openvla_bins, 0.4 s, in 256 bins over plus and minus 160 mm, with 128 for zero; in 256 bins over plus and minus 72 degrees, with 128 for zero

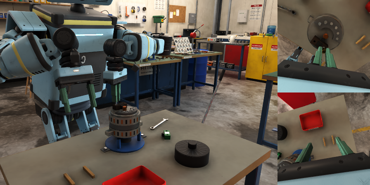R -177 42 719, 24 97 -6, -79 15 -60, 74. L -94 25 976, 0 96 27, -44 24 -87, 12. Base. Camera 485, 1 -96 -27

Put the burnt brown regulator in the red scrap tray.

128 128 128 128 128 128 172 128 124 127 128 128 128 0 128 128 128
